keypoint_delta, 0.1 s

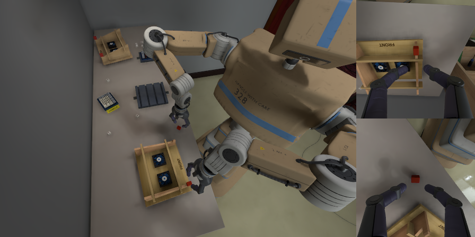R 39 778 446, 0 100 0, 87 -1 -50, 35, tips 0 -26 146, 0 26 146. L 81 680 130, -25 97 -6, 32 3 -95, 30, tips 0 24 146, 0 -23 146. Base. Camera 841, 4 85 52, 100 -4 0

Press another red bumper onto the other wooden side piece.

R500521501503501497495501502t500500500i500500500 L500500500501500496498500504t500501500i500500500 B500500500
